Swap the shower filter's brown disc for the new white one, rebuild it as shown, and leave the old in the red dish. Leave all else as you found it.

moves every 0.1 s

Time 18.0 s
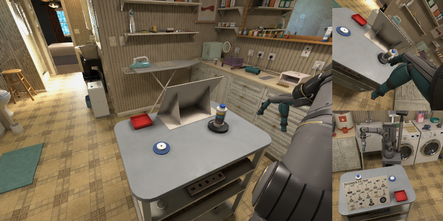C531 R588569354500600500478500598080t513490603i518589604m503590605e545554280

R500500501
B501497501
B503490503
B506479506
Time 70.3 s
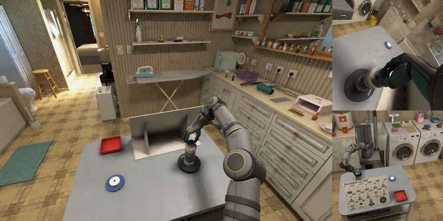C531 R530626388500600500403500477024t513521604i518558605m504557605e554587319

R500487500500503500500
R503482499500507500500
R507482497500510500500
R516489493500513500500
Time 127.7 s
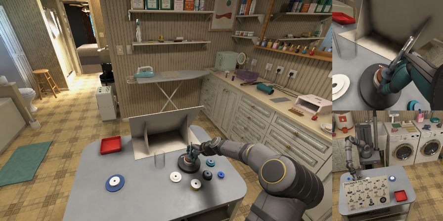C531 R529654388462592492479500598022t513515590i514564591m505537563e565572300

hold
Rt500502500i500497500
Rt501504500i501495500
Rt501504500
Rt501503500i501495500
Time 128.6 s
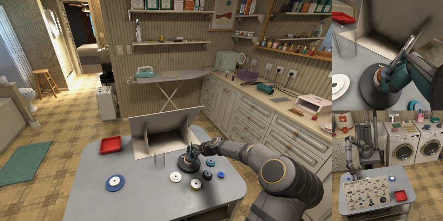C531 R529654388462592492479500598017t514518590i514559591m505537560e565573300

Rm500500497
hold
R500500501i500496499m500500497
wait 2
R500493500
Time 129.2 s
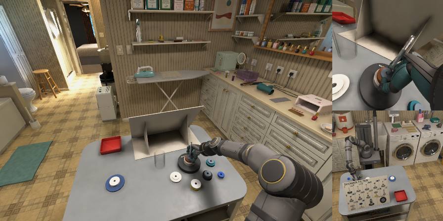C531 R529654388462592492479500598017t514519590i514559591m505537556e565573300

R500485500
R500473500
R500463500500499500500
R500452500500497500500
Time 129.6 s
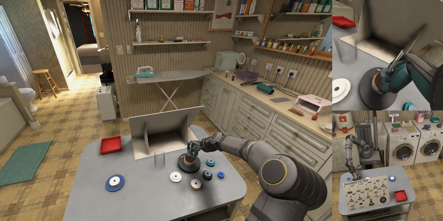C531 R529646388462592492478500598016t514519590i514559591m505537556e563569298

R500445501500494500500
R500445501500493500500
R499450500500492500500
R497461499500493500500
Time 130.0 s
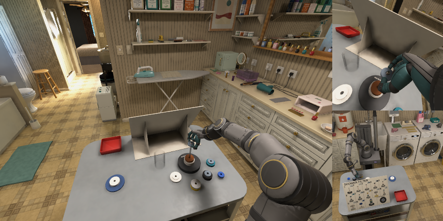C531 R529629388463592489471500596016t514519590i514559591m505537556e559565294

R492471498500494501500
R482482495499494501500
R471491492499493501500
R458497488499491500500
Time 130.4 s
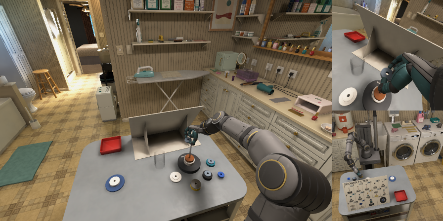C531 R523623386463592486464500593016t514519590i514559591m505537556e557563293

R448502484500489500500
R440506481500487500500
R436510480500486500500
R433512479500485500500
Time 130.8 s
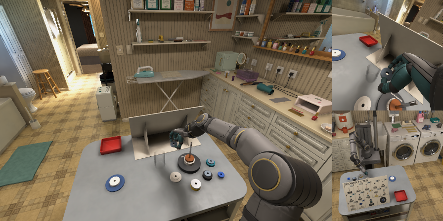C531 R504625380466592481451500587016t514519590i514559591m505537556e553562294

R432514479500484500500
R432515479500484500500
R433517480500484500500
R434519480500484501500
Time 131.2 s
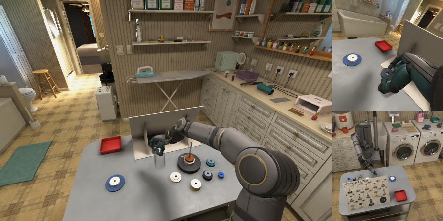C531 R483630373470592475437501577016t514519590i514559591m505537556e549563298

R434520480500484501500
R434522479500485501500
R435523480500486500500
R436526480500486500500
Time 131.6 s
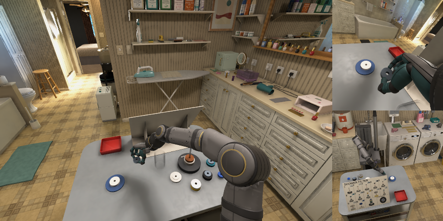C531 R462637366475592470424500566016t514519590i514559591m505537556e542567307

R438529481500487500500
R442531482501488500500
R449533484501490500500
R460532487501492501500
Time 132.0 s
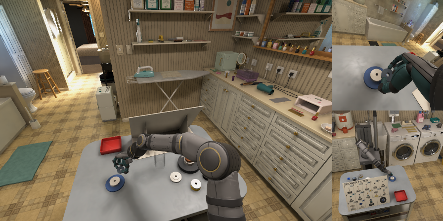C531 R443647360479592467416501555016t514519590i514559591m505537556e532574315

R471530490500494501500
R483524494500496501500
R491518497
R497511499
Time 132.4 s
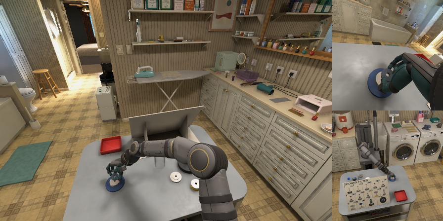C531 R437655358480592466414500551016t514519590i514559591m505537556e527580320

hold
hold
R501500500
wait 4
R501499500
hold
hold
R500502500
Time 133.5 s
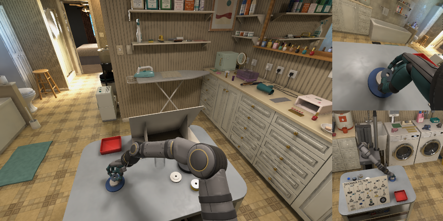C531 R437656358480592466414500551016t514519590i514559591m505537556e527581320

R499504500
R497508501
R496511501
R497513501
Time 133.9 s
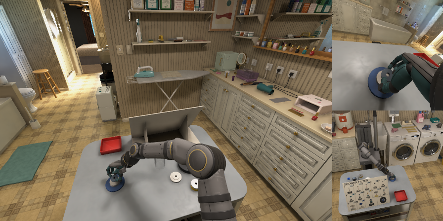C531 R437658358480592466414500551016t514519590i514559591m505537556e526582321

R498513501
R500509501
R500507500
R501504500
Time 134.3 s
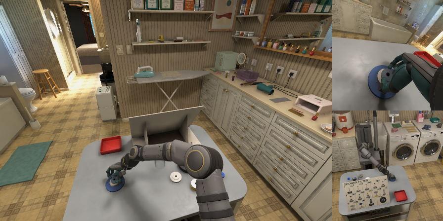C531 R436662359480592466414500551016t514519590i514559591m505537556e526584322

R501503500t500502500i501497499
Rt499500501i500499500
Rt500499500i500501500
Rt499498500
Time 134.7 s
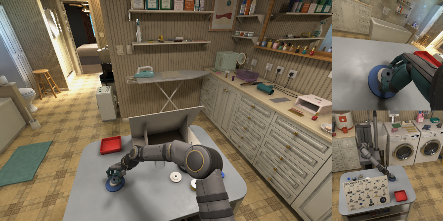C531 R436662359480592466414500551016t514519590i514560592m505537556e525585322

Rt499497500i500502500
Rt499497500i499502500
Rt499496500i499504500
Rt500498500m500500502
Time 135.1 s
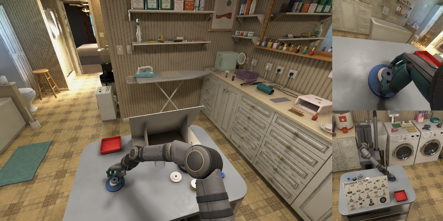C531 R436663359480592466414500551022t513515590i514562592m505537556e526585322

Rm500500504
Ri500501500m500500505
Rm500500504
hold
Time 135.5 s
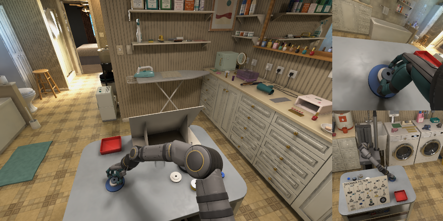C531 R436663359480592466414500551024t513514590i513565592m505536561e526585322

hold
R501493500t499494501i499506500m500500501
R502486500500501500500t499489507i499511507
R506476502500503499500t500487512i500513513
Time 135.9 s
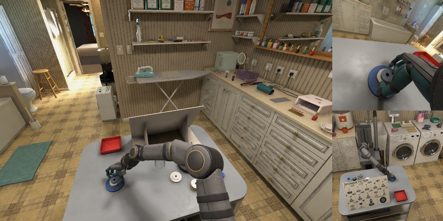C531 R436660359480592466414500551035t513507595i512573596m505536562e526584322

R512468503500505499500t501490511i500508511
R524462507500507499500t500494506i500505505
R535459510500509500500e526472479
R546459514501512500500t499499501i500501500e531472476
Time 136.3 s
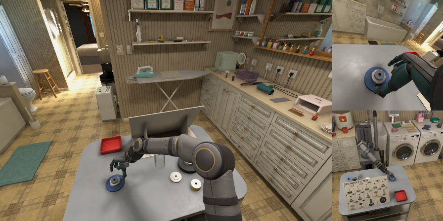C531 R444649361478592469419500558047t513499603i512580604m505536562e530576317

R553461516500513500500
R557464517500515499500t500499500
R560467518500515499500
R561469518500516499500
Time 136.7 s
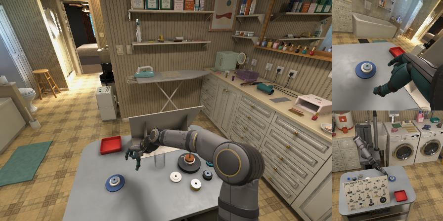C531 R461637367473593473429500571048t513498604i512580604m505536562e540567307

R562471519501516499500
R563473519500517499500
R563475519500517498500
R563477519500517499500
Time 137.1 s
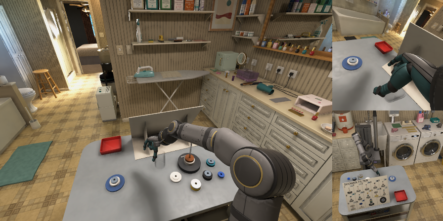C531 R481628373470593479444500583048t513498603i512580604m505536562e545561297

R564478519500517499500
R565479519501517499500
R565480519501516499500
R565482520501515499500
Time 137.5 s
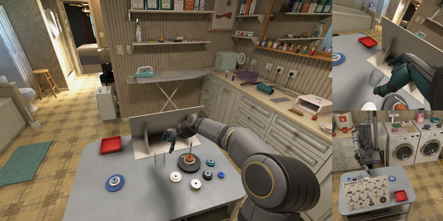C531 R502622379467593486460500592048t513498603i512580604m505536562e547558290

R565484520500514499500
R562487519500513499500
R557491517500511499500
R548495515500509499500
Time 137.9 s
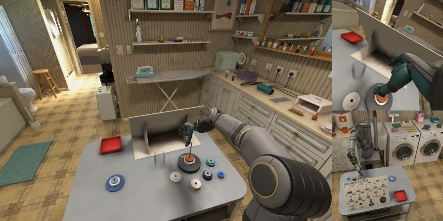C531 R521617385466594491473500596048t513498603i512580604m505536562e550558288

R539499512500507499500
R527503509
R518505505500503499500
R509504503
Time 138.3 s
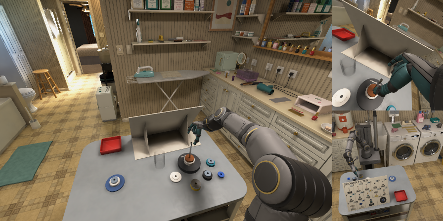C531 R530618388467594492478500598048t513498603i512580604m505536562e552559290

hold
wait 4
R499500500
R499501501
hold
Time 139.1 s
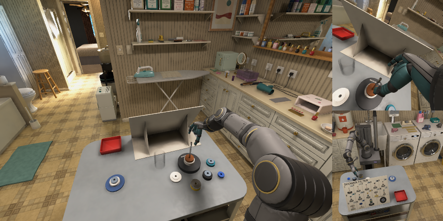C531 R531619388467594493479500598048t513498603i512580604m505536562e552560290

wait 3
Ri500501500
Rt500498500i500503500
Rt500495500i500506500
Rt500493500i500507500
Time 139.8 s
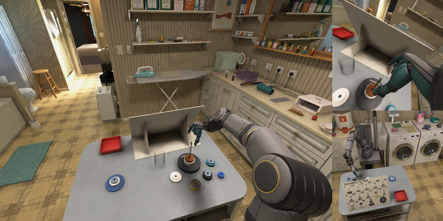C531 R530619388467594493479500598053t513495604i512585604m505536562e553560290

Rt500493500
hold
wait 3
R500506500t500509501i500495501
R500513500i500490501
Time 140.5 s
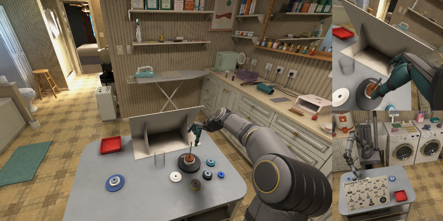C531 R530619388467594493479500598058t513491604i512587604m505536562e553560290

R500524500t500508501i500492501
R500533500t500506500i500494500
R500544500t500503500
R500551500t500507501i500494501m500500498
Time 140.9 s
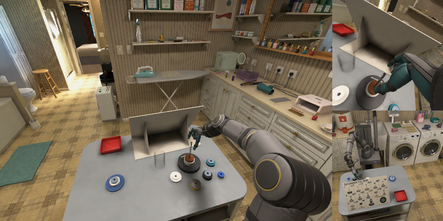C531 R531628388467594493479500598044t513501604i512577605m505536562e555562292

R499554500t500502500i500498500m500501500
R500553500t500506500i500495500m500500499
R500548500t500499500i500501500m500500501
R500541500t500499500
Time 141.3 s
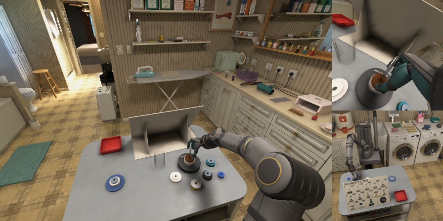C531 R530646388467594492479500598037t513505605i512573605m505537562e560567297

R500529500
R500520500
R500511500
hold
